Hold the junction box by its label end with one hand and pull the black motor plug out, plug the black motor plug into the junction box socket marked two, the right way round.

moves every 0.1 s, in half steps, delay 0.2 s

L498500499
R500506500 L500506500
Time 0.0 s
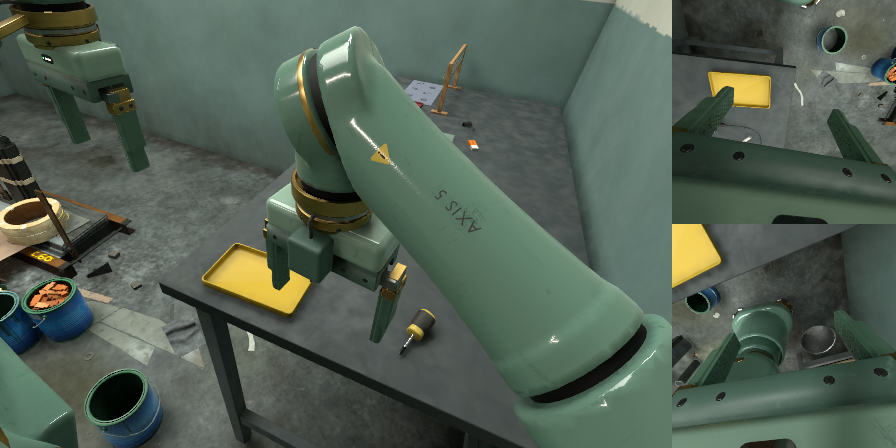C540 R504580310500600500587500450110e542552255 L432562352499600499414500551110e367528376

R502522501e505518504 L500522503e502518507
R502538501e508536506 L502538504499500502500e503534512
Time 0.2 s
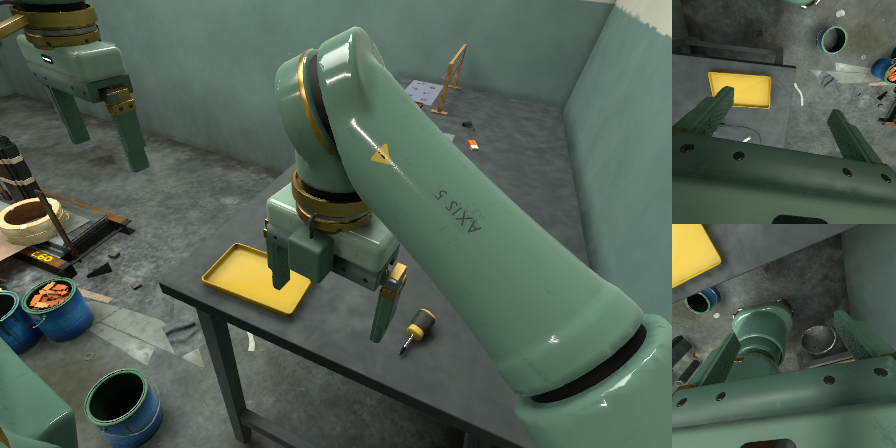C540 R504581310499600499587500450110e542552256 L432562352499600499414500551110e367528376

R500548503499500502500e510548510 L502548504e506544518
R500546500e511546509 L502546501e505542517
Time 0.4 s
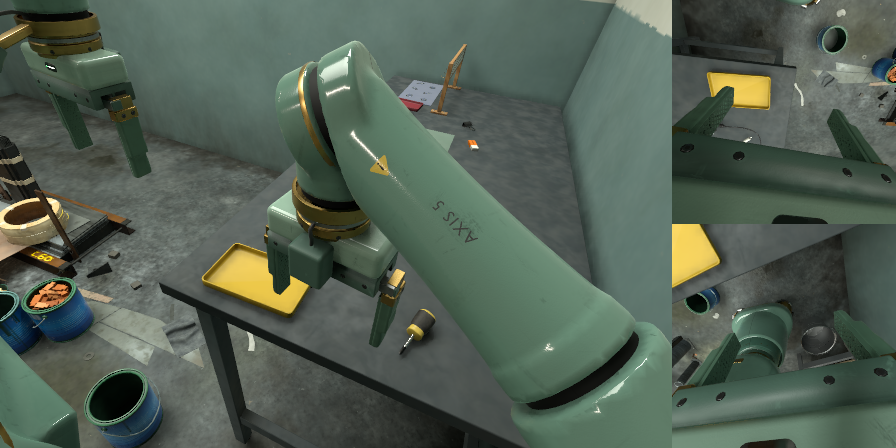C540 R504585310500600499587500450110e543556256 L432567353499600499414500551110e368531378

R498534496e509540507 L497534495501500498500e504538514
R497518495501500498500e507532508 L496518492e504528508
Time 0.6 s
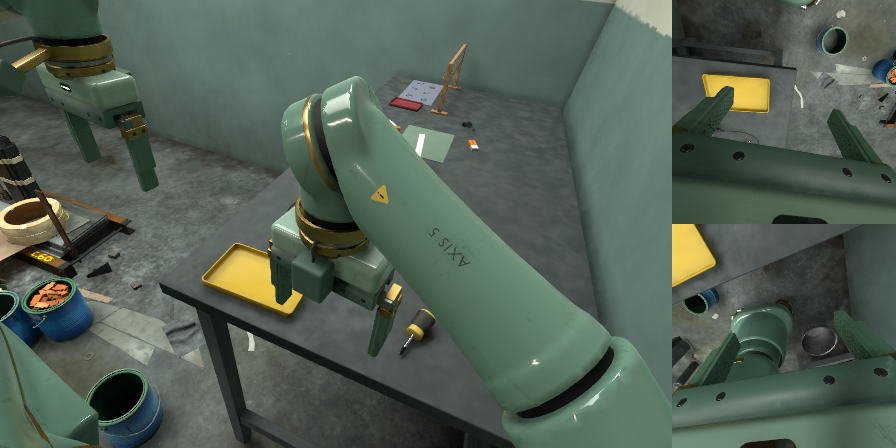C540 R505589311499600499587500450110e544558257 L433571353499600498414500551110e368534379

R497504495 L498504493
L498498496
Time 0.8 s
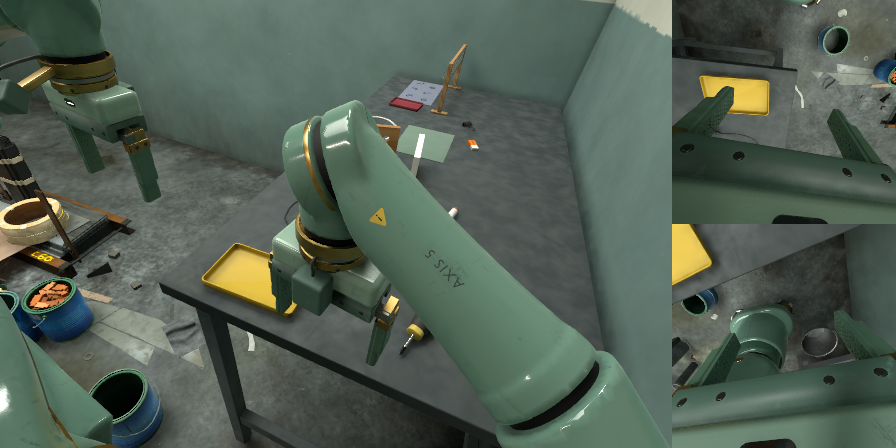C540 R504593310499600499587500450110e545564258 L432574353499600499414500551110e369539381

hold
hold
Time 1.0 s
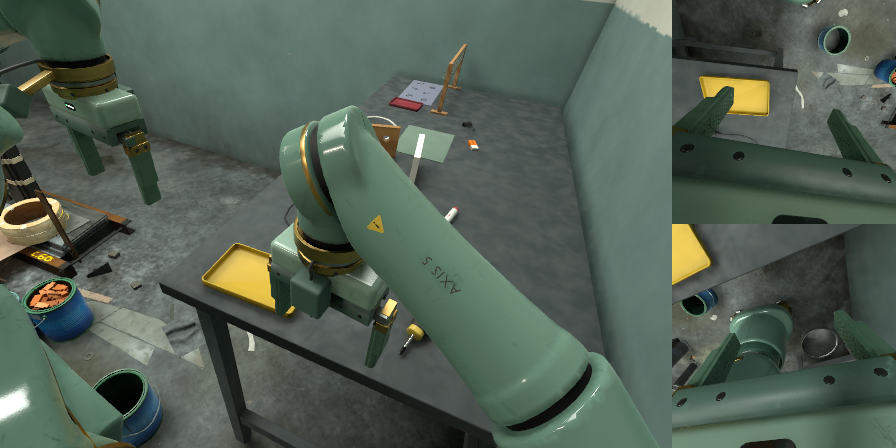C540 R504592310500600499587500450110e545564258 L432574352499600499414500551110e369539380

L500502500500500500500
R501502508 L505504504500496497500
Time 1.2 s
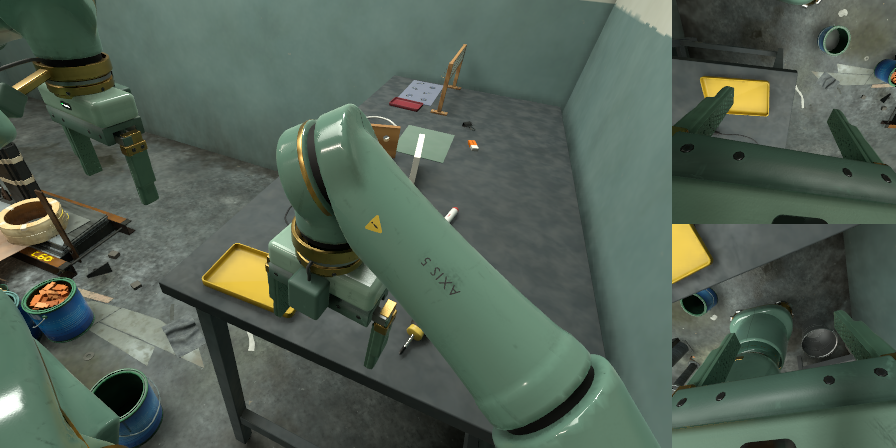C540 R504592309500600499587500450110e545564258 L432574352499600499414500551110e369539380

R502504520503500500500 L515510510497488495500
R507512546504500498492 L537526527493474489490
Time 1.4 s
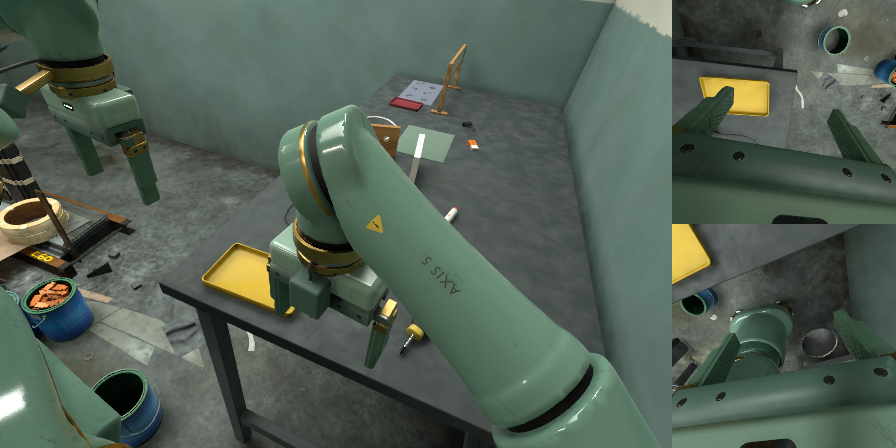C540 R504593310500600499587500450110e545564258 L433574352500600499413501550110e369540381

R511522577505502497500 L562542544487458484500
R514528598507502495495 L579552555480446480493
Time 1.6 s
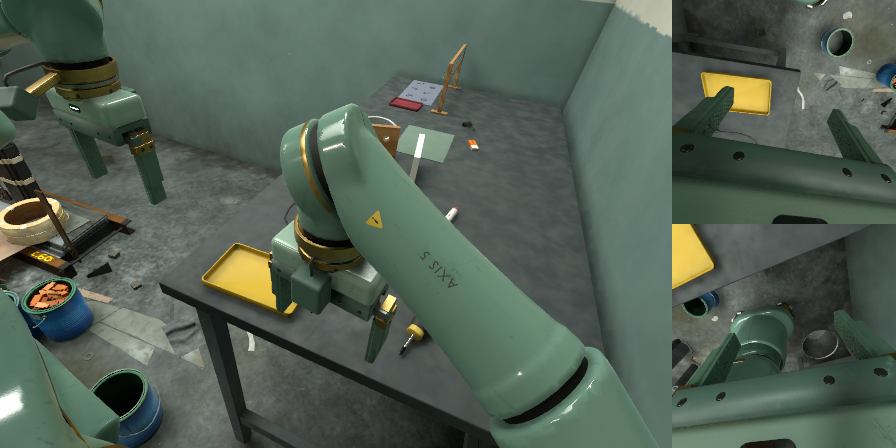C540 R505594314500600501587500450102e545564261 L436577355503600497410504543100e370542383

R515528606508500496500 L584556558477442477500
R515528606508500496494 L584556558476442479493
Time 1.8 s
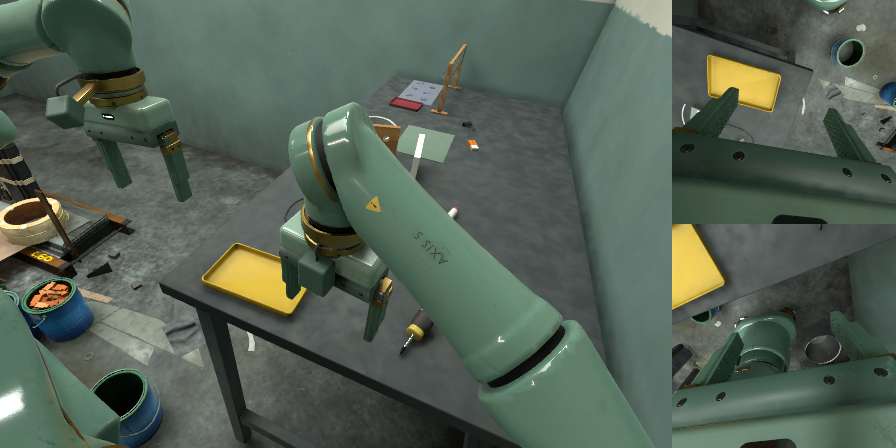C540 R507597324502600502586500450097e544565268 L444582360511599491404513524093e373549387

R514528605508502496500 L584554558472442481500
R515528604509502495494 L584554558471444482492
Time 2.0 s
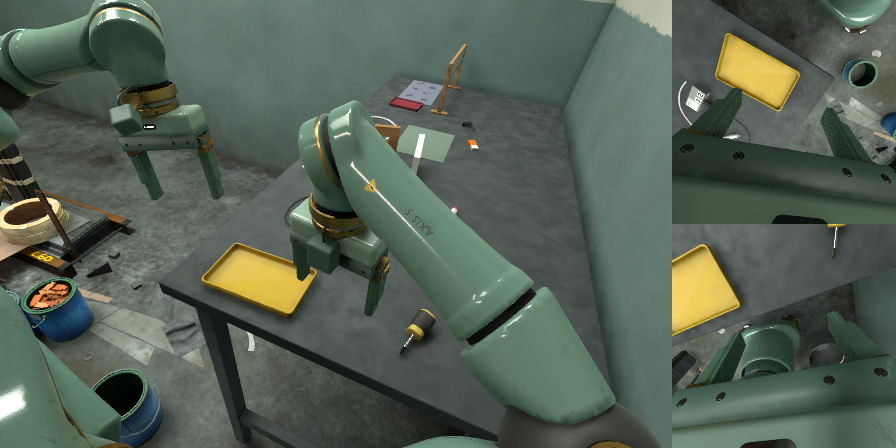C540 R509599335503600505586500450091e543565275 L453588366520597486402521502086e375556390

R515528604509500495500 L584554558468444482500
R515528604509500495495 L582554557466446486493
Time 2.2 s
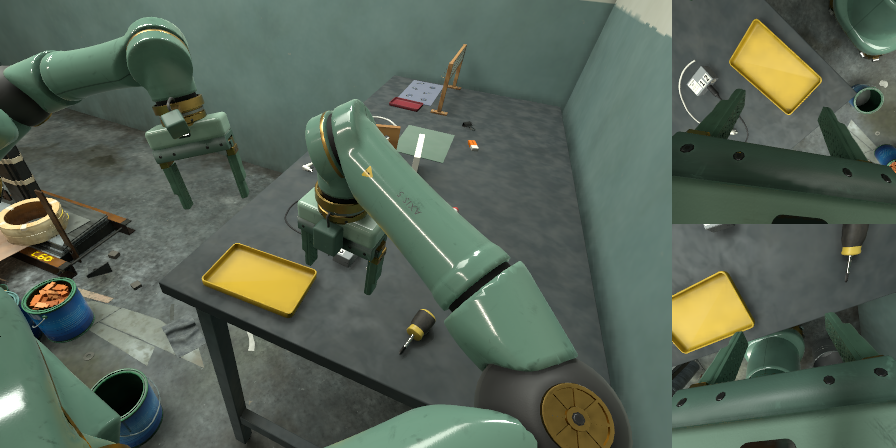C540 R510602344504600506586500449085e542565279 L460592370527595481404524485078e376560391

R515528604509500495500 L582552557463448486500
R515532604509502495494 L584552558460448486493
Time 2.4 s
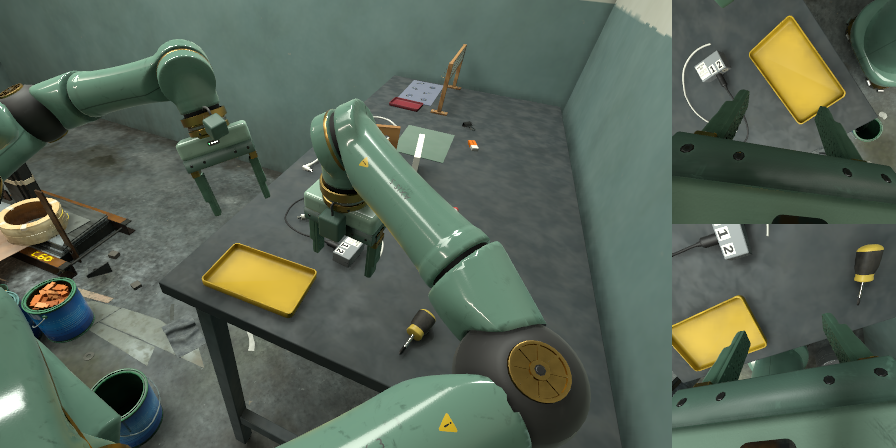C540 R512605357506599509586500449080e539567289 L471599378537589475412525459071e381571394

R515534604510502497500e467528568 L584552558459450488500
R514534595508500496496 L578550553459454491494
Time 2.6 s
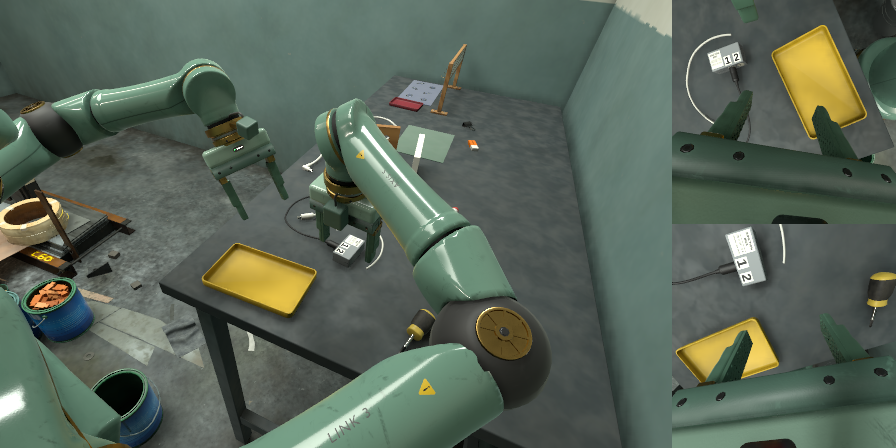C540 R514608365507599511586499449074e537567293 L477603382544585471420523445064e383575394

R513534584508500496500 L571544548461460492500
R509526566508500496500 L556532539469470494500
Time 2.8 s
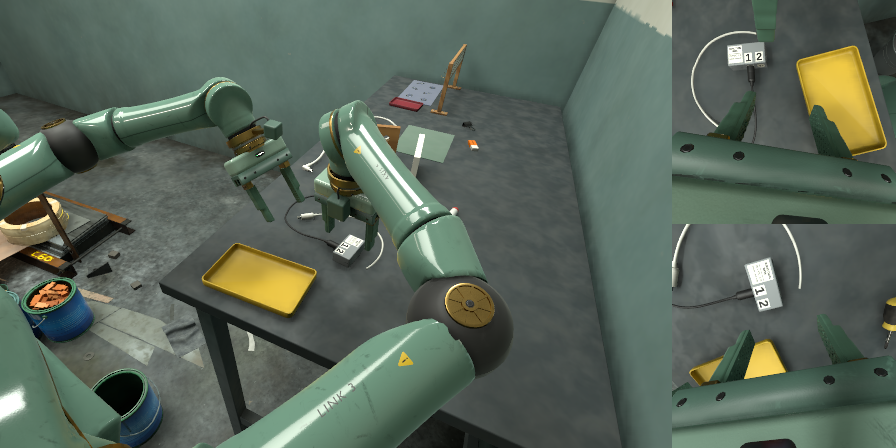C540 R516612378509599514585500448070e532571303 L488610389553578466434512426058e390585393

R507518543 L537520524480480497500
R504508524504500498500 L520510513490488497500
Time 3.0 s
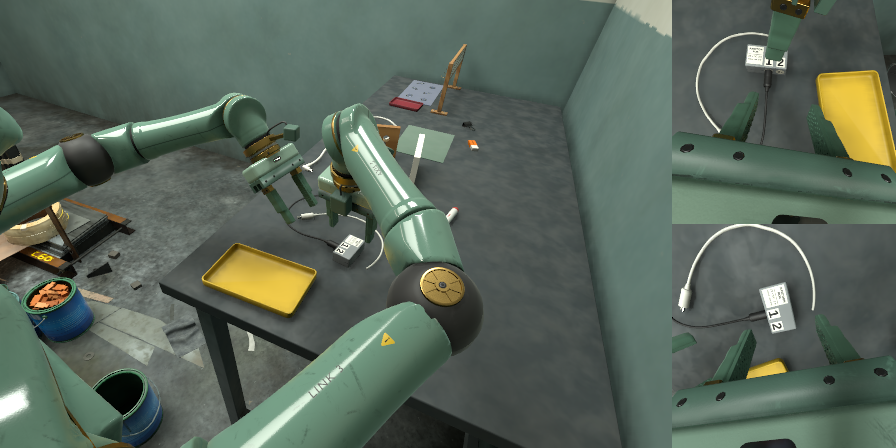C540 R517616386510598516585500448070e528573308 L494614394558572463443504418058e395589392

hold
R499500502503500500497 L502498501500498497500
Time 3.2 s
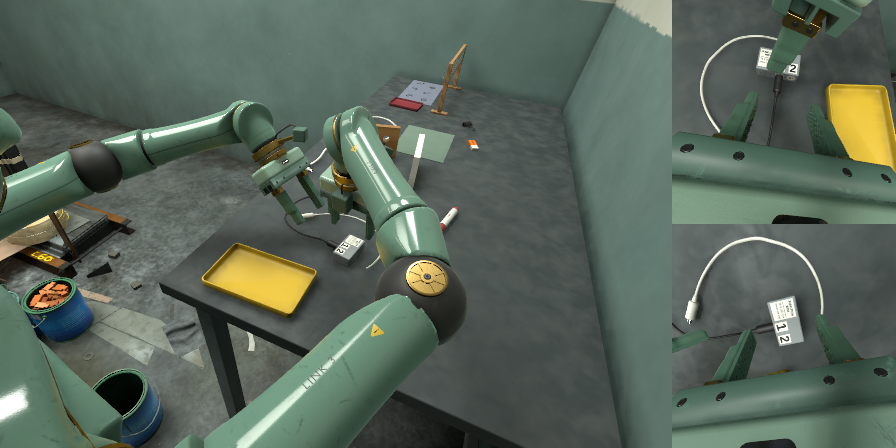C540 R518617389510598517585500448070e527574310 L497616395560570462447500415058e397591391

R498498499501500498497
hold
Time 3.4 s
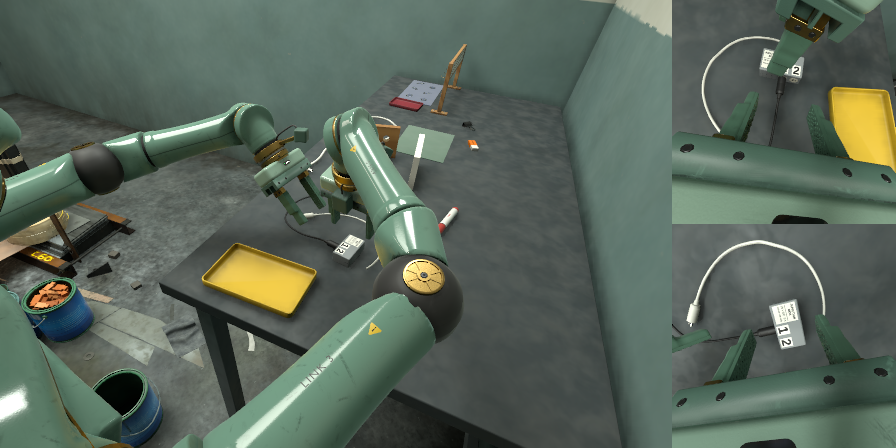C540 R518617389510598518585500448067e527574310 L497615396561570463448500415058e397591391

hold
hold
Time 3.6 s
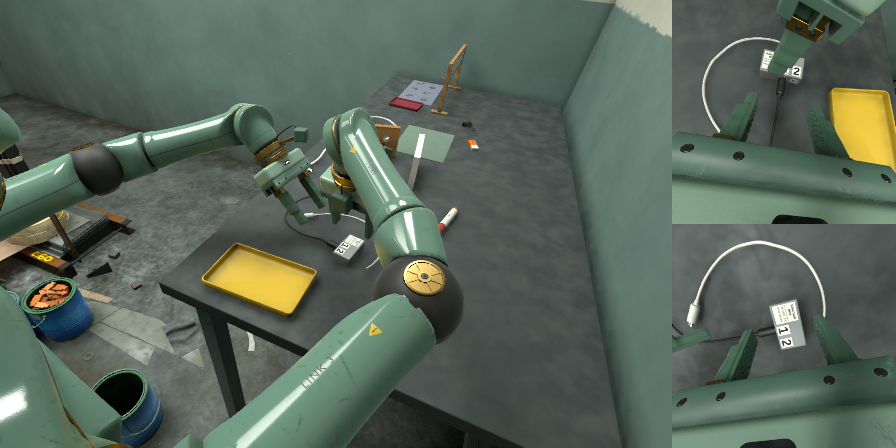C540 R518617389511598517585500448067e527574310 L497616396561569463448500415058e397591391

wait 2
R498496499
L498496496
hold
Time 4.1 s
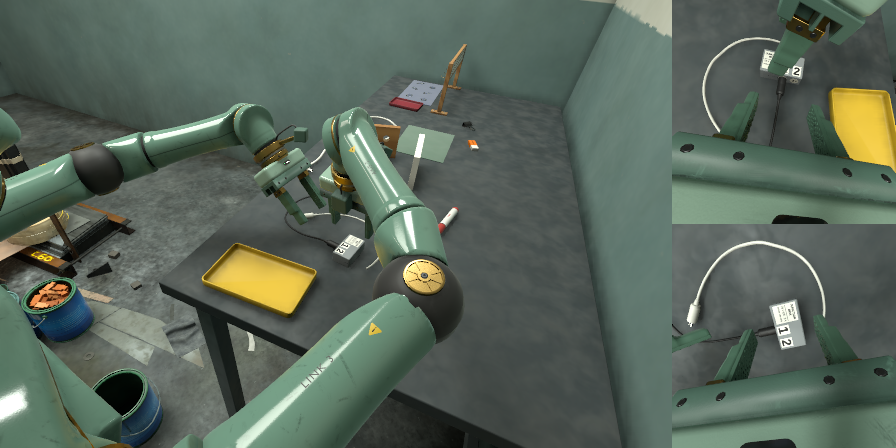C540 R518617389511598518585500448067e527574310 L497615396561569463448500415058e397591391

L498498499
hold
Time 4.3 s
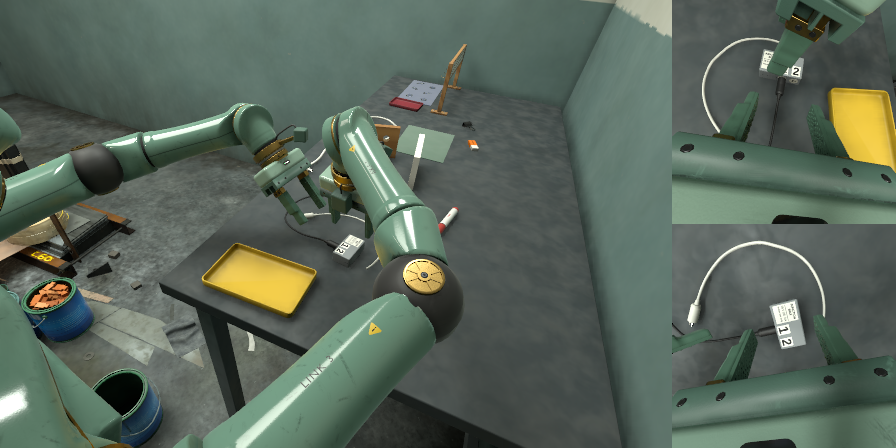C540 R518616389511598518585500448067e527574310 L497615396561569463448500415058e396591391

R501500498500500500496 L501500498500500500492
R502512501 L504506495
R505526504502500501491 L508514496500500500485
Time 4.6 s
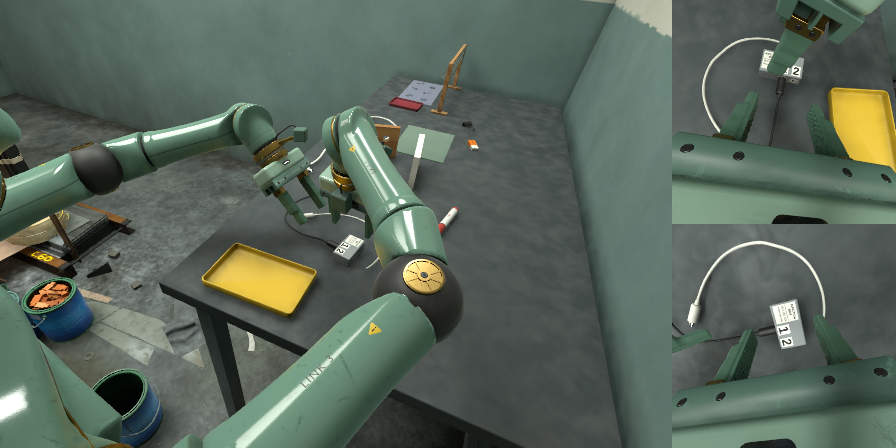C540 R518617389511598517585500448063e527574310 L497615396561569463448500415053e397591391

R508542506 L512526494
R511550509500498500500 L516534492500498500487
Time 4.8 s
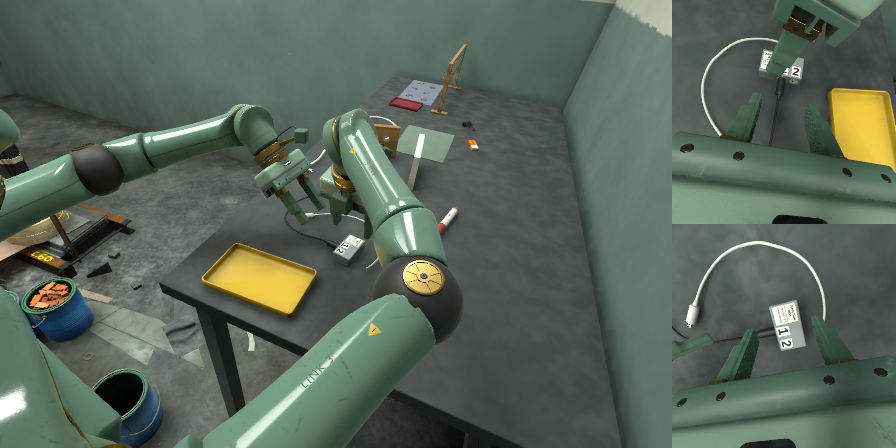C540 R518619389511598518585500448054e527575310 L498617395561569463448500415038e397592391

R508550509 L520536490
R504542508 L519534492500500500496
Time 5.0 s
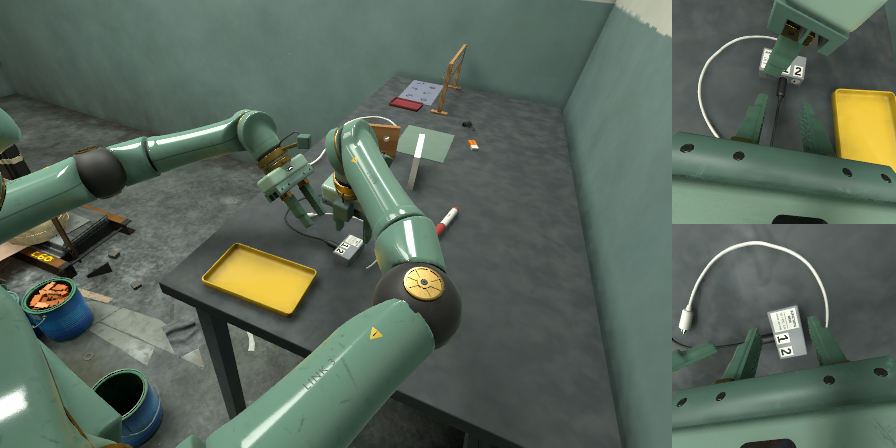C540 R519625390510598518586500448054e527578311 L499621394562569463448500414025e398594390

R502530504 L513526493
R502518501 L507516495
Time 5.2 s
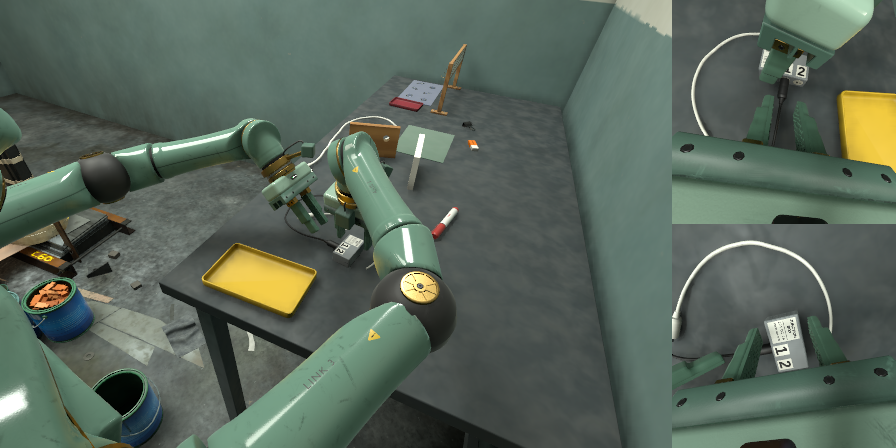C540 R520628391510598517586500449054e527580311 L501623394562569463448500414021e399595389

R500506500
L500500500
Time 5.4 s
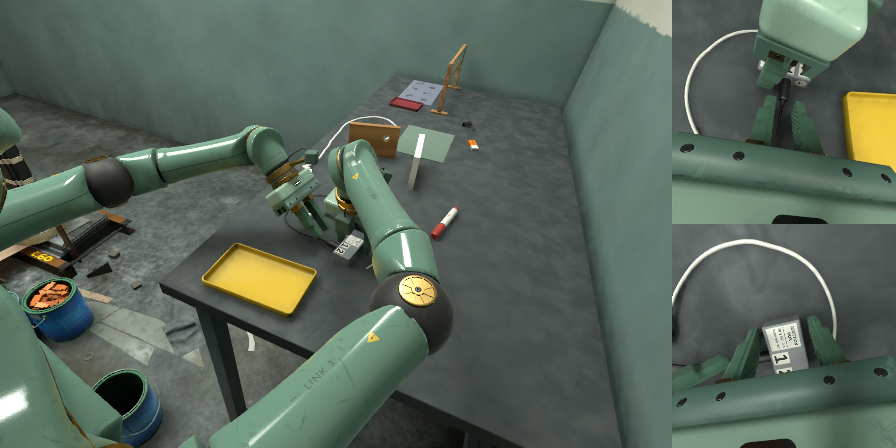C540 R520632392510598518586500449054e527582312 L502626393561569462448500415021e401597388

hold
R500498500500500500470
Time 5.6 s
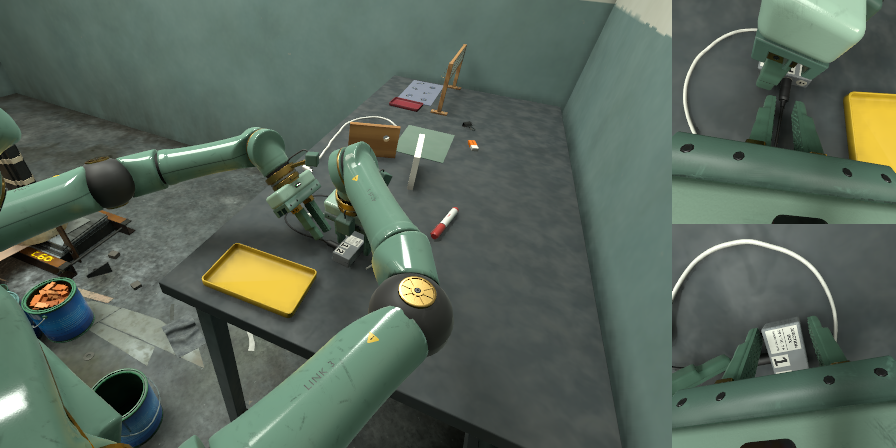C540 R520632392510598518586500449054e527583312 L502627393561569463448500414021e401597388

hold
R498498499
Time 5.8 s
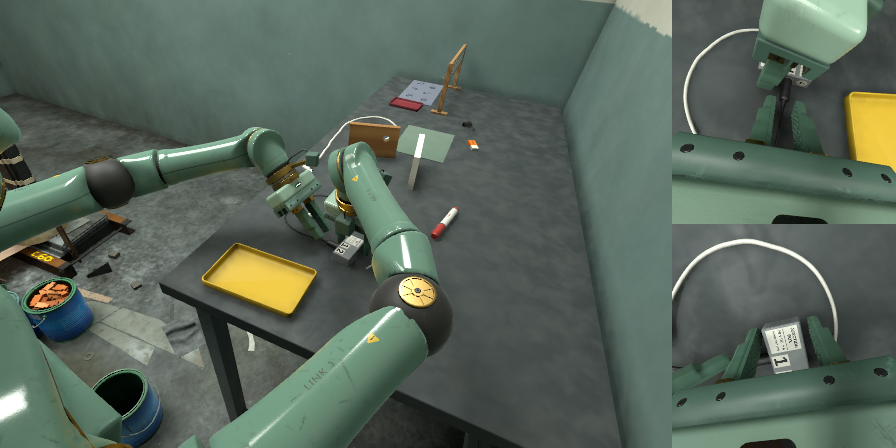C540 R520632392510598518586500449040e527583312 L503627393561569463448500414021e402597388

hold
hold
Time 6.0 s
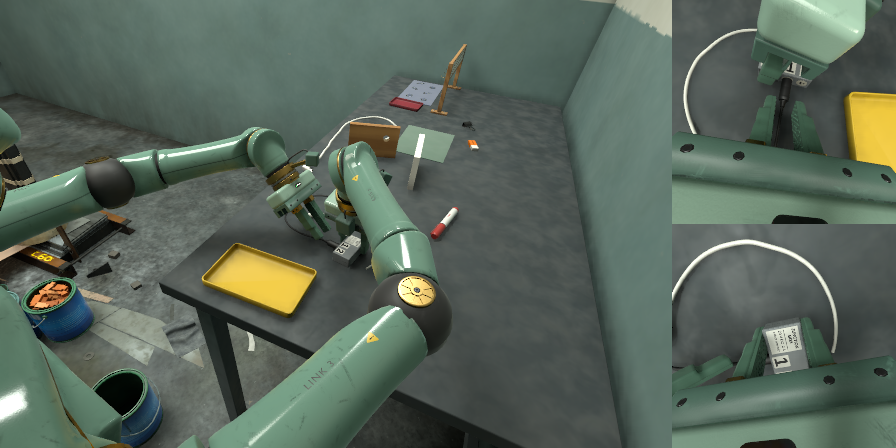C540 R520632392510598518586500449039e527582312 L503626393562569463448500414021e402597388

hold
L505506494
L512512491
L517520488
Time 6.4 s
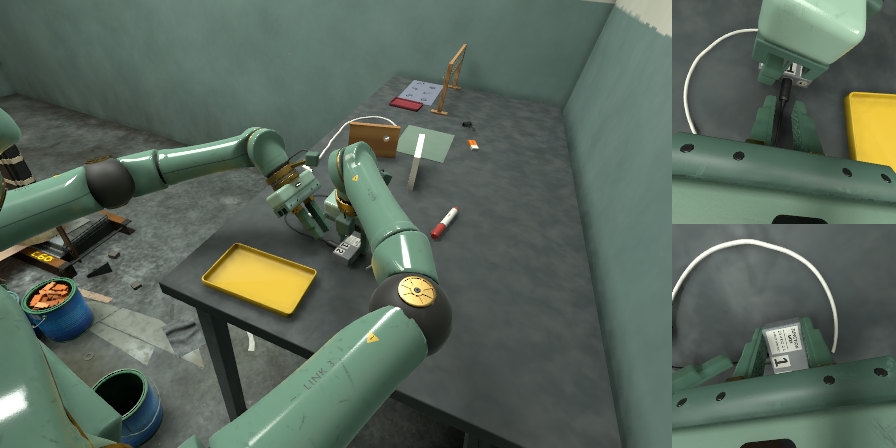C540 R520632392510598518586500449039e527582312 L503627393562569463448500414021e402597388

L518520486
L514516488
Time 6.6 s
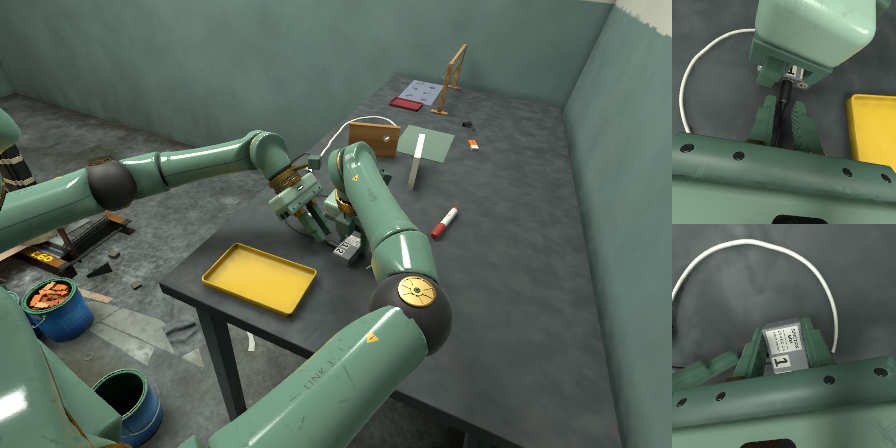C540 R520632392510598518586500449039e527582312 L505629392562569463448500414021e404598387

L511510493
L505504497
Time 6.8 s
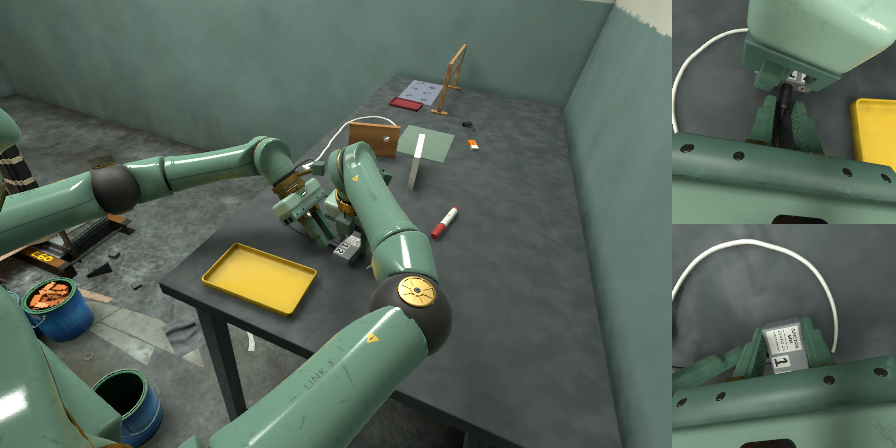C540 R520632392510598518586500449039e527583312 L506631391561569462448500415021e405599386

hold
hold
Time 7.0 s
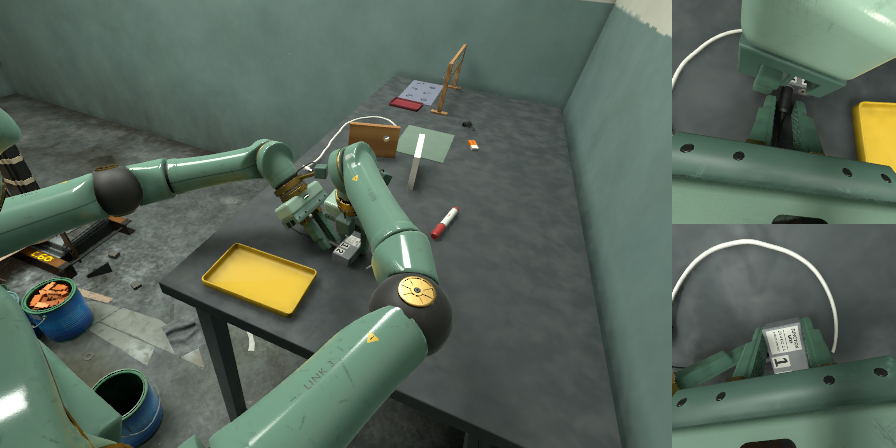C540 R520632392510598518586500449039e527583312 L507632390561569463448500414021e406599385

L498498499500500500480
hold
hold
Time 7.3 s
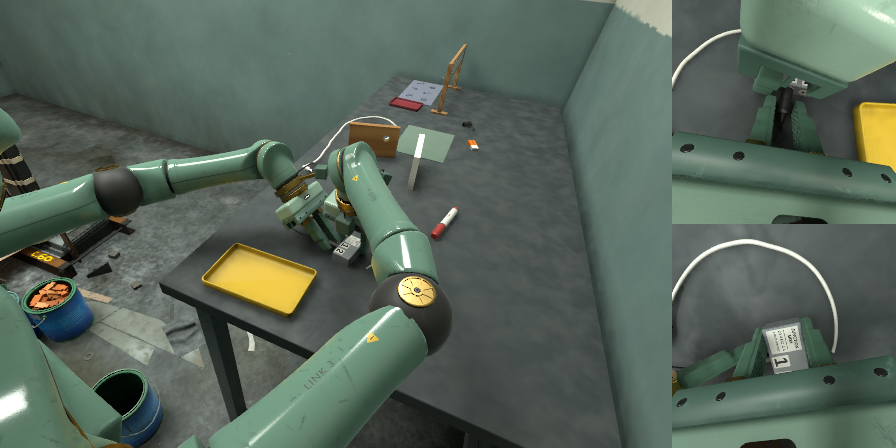C540 R520632392510598518586500449039e527583312 L507632390562569463448500414021e406599385

hold
hold
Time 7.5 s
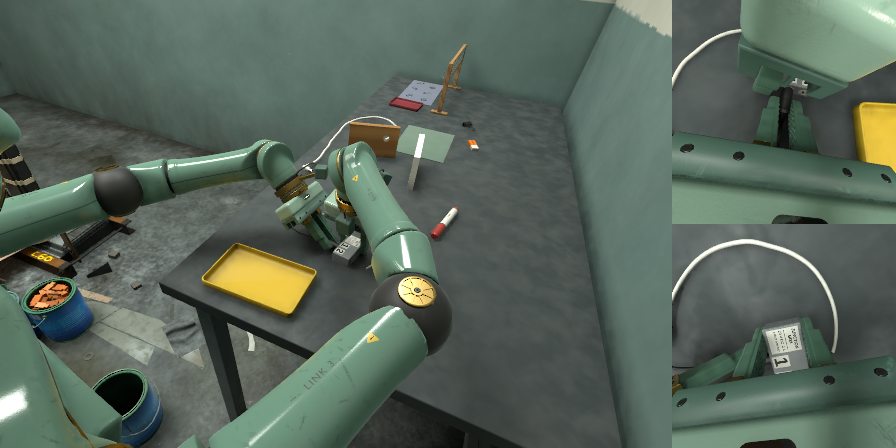C540 R520632392510598518586500449039e527583312 L507632390561569463448500414013e406599385

hold
L497498500
L496498502502502501500
L492498504
L491498505500502503500
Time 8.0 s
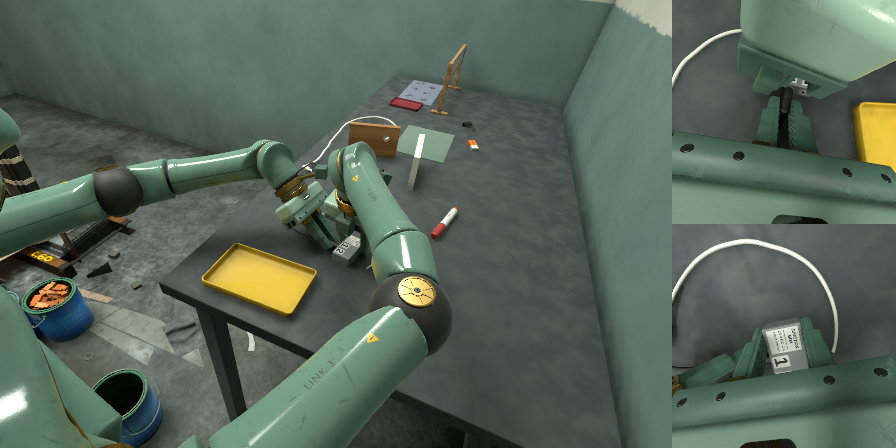C540 R520632392510598518586500448039e527583312 L507632391561570462448500415013e406599385

L487498507
L485498509
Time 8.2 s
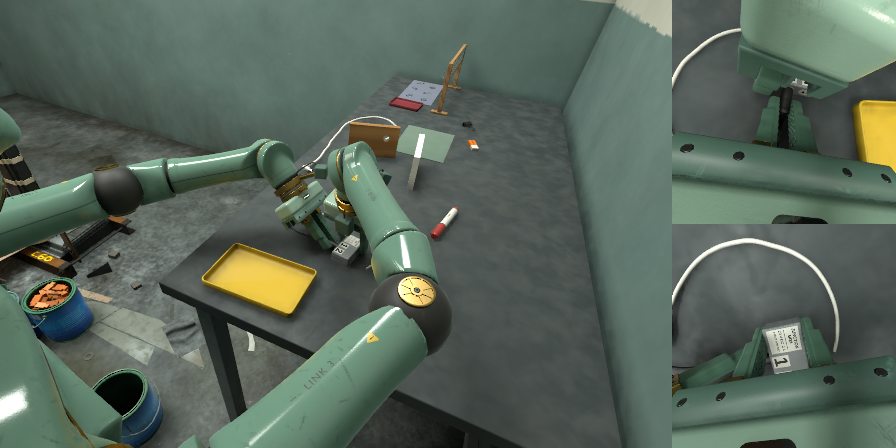C540 R520632392510598518586501448039e527583312 L507632391561570462447500415013e406599385

L483498509
L483498509
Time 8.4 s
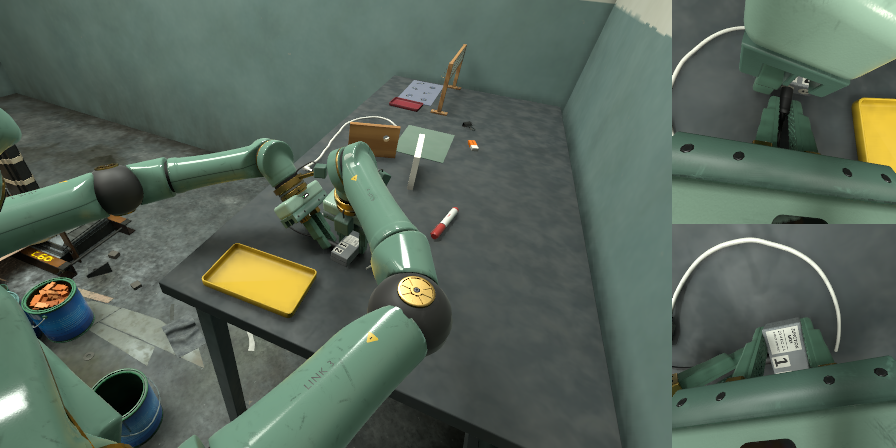C540 R519632392510598518586501448039e527583312 L506632391560570462447499415013e405598386

L489498501501500498500
L492498494
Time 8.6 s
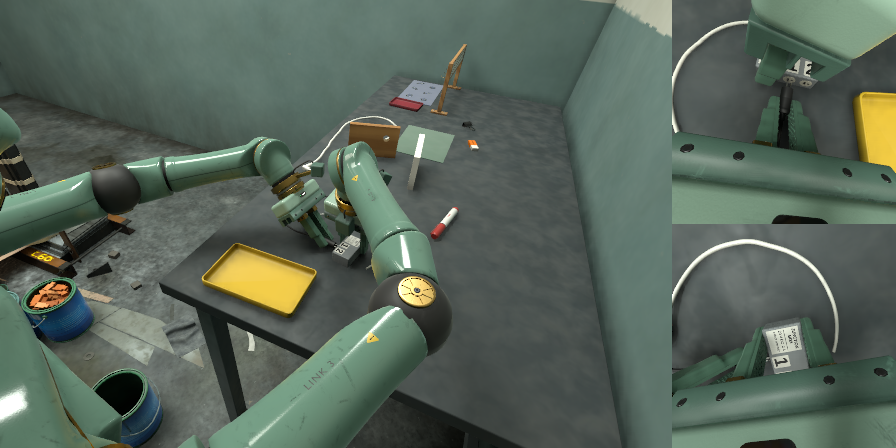C540 R520632392510598518586500449039e527583312 L504632392560570462447499415013e404599387

L493498489498498499500
L494498488498498499500
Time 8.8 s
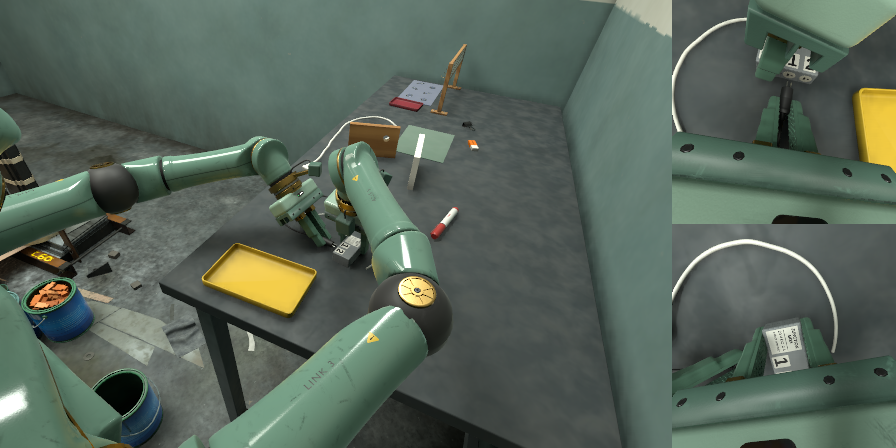C540 R520632392510598518586500449039e527583312 L503632392561570462447500415013e403599387

L496500489
L494500488
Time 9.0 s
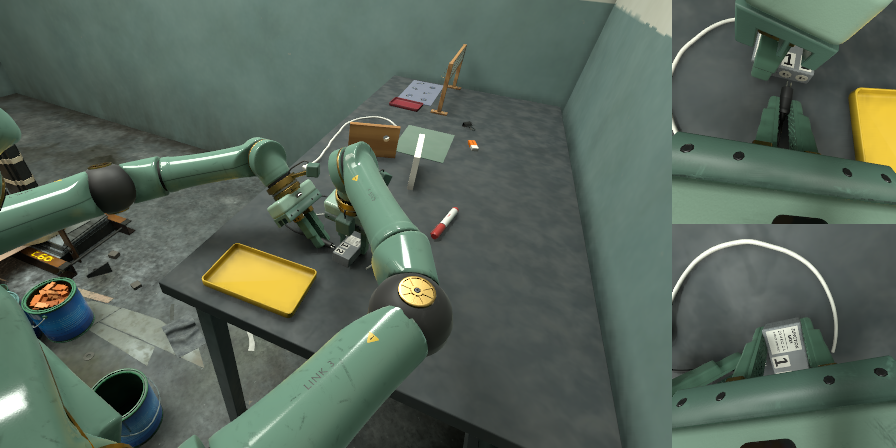C540 R520632392510598518586500449039e527583312 L503632391561570462448500415013e401600388

L494500488
L496498489
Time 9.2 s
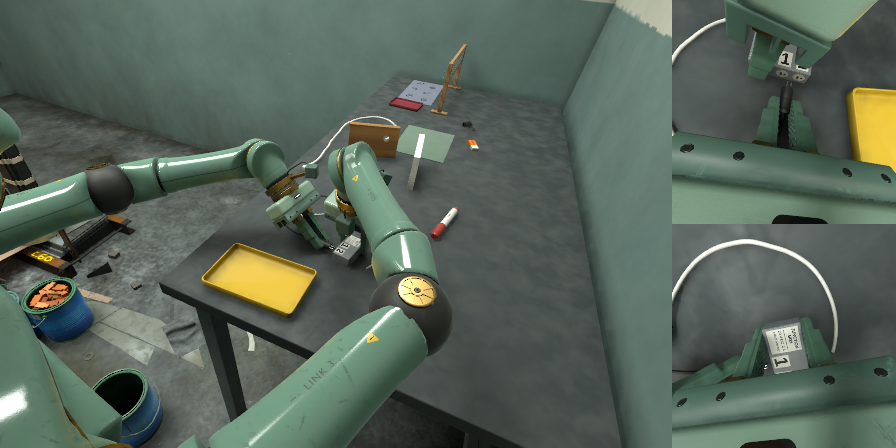C540 R520632392510598518586500449039e527583312 L502632390561569462448500415013e400600388

L497498490
L501498493
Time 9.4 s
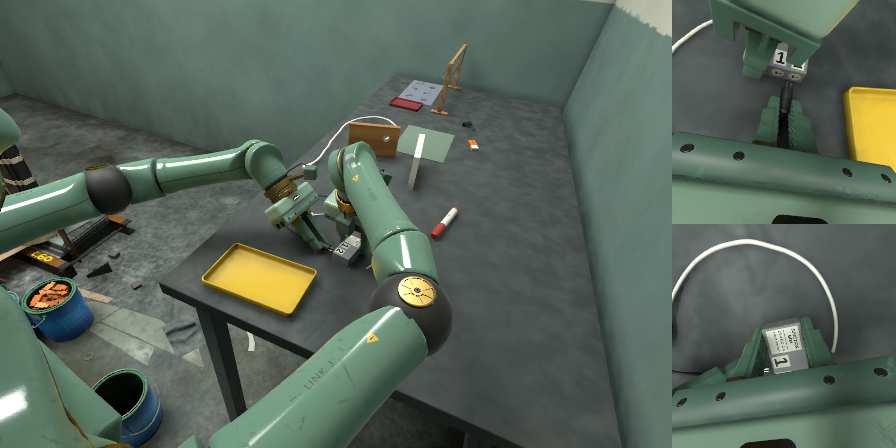C540 R520632392510598518586500449039e527583312 L502632389561569462448500415013e399601389

hold
L501498496
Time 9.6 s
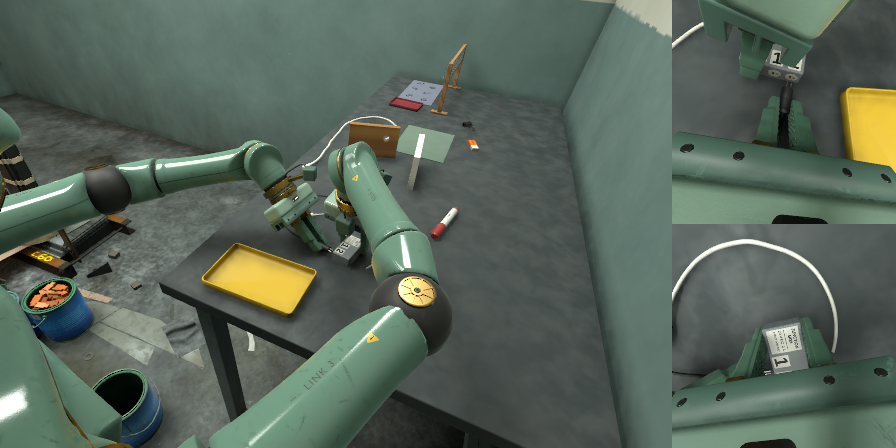C540 R520632392510598518586500449039e527583312 L502632388561570462448500415013e399601389

hold
L498498499
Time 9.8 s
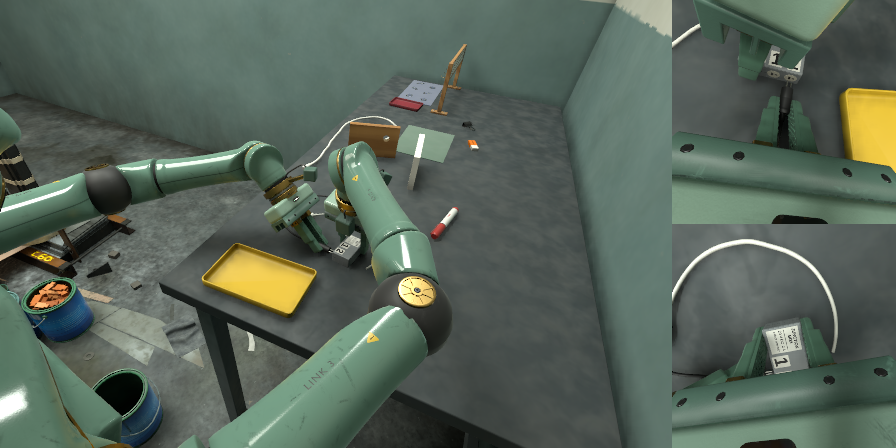C540 R520632392510598518586500449039e527583312 L502632388561569462448500415013e399601389

hold
hold
L501498498
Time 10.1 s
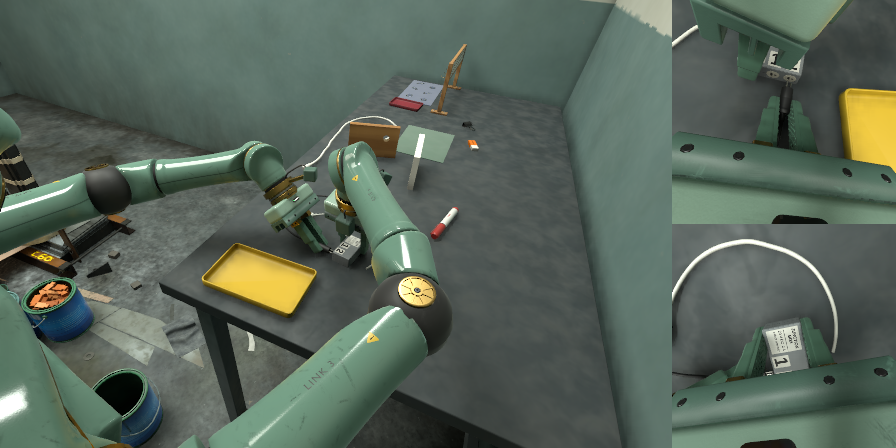C540 R520632392510598518586500449039e527583312 L502632388561569462448500415013e399601389

L504498495
L505498494
R498498499 L507498495
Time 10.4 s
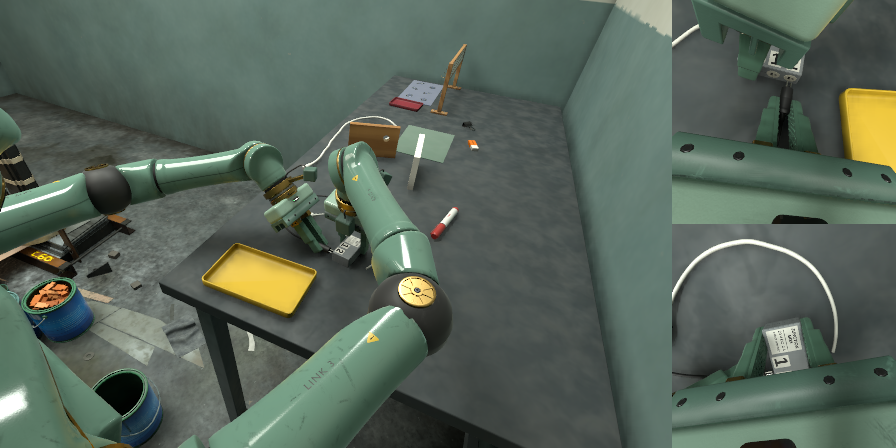C540 R520632392510598518586500449039e527583312 L502632388561569462448499415013e399601389

R497498500 L507498495
R494498501502502501500 L508498493
